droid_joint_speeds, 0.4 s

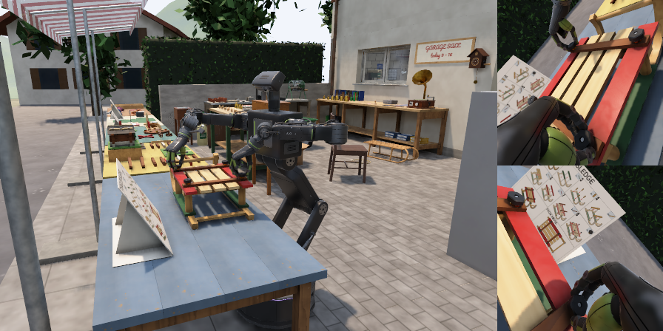R joints 97 27 -92 90 66 -68 56, 581 -54 176, 1 1 -100, 97 23 1, 22, tips 9 28 123, 26 64 125, 5 66 125, -10 43 56, -22 42 51. L joints 114 76 -108 119 102 -55 -7, 419 251 178, -1 -1 -100, -66 75 0, 23, tips 18 -27 124, 23 -66 125, 6 -65 125, -10 -43 56, -22 -42 51. Torso joints 412. Base. Camera 1257 1432 592, -58 -78 -25, -80 60 0

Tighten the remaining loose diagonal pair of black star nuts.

[0.03, -0.22, -0.03, -0.06, -0.19, -0.51, 0.86, 0.93, 0.007, 0.001, -0.003, 0.000, 0.000, 0.000, 0.000, 0.000, 0.000, 0.000, 0.000, 0.000, 0.000, 0.000, 0.000, -0.18, -0.15, 0.14, -0.36, 0.64, -0.27, -1.18, 0.92, -0.005, -0.001, 0.000, -0.002, 0.002, -0.002, 0.001, -0.002, 0.002, 0.000, 0.000, 0.000, 0.000, 0.000, 0.000, 0.000, 0.000, 0.000, 0.000]
